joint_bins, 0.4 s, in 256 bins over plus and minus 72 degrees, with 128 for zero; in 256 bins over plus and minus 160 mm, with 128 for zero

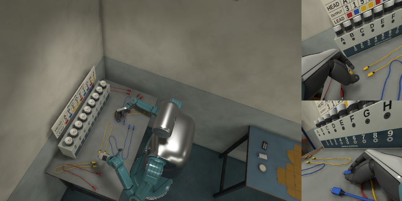R joints 14 15 7 75 77 -68 -17, 467 -191 14, -14 82 -56, 99 17 0, 2, tips 15 33 124, 16 57 125, 6 43 73. L joints 6 29 -15 135 18 -82 47, 416 186 136, 9 -31 -95, -99 -15 -5, 12, tips 15 -28 124, 15 -66 125, 6 -44 74. Torso joints 349. Base. Camera 130 631 1726, 6 -55 -83, -94 -31 14

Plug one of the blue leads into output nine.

127 129 128 133 127 127 133 1 130 138 123 130 119 122 128 128 126 128 128 128 128 128 128 128 32 128 128 128 128 128 128 128 128 128 128 128 128 128
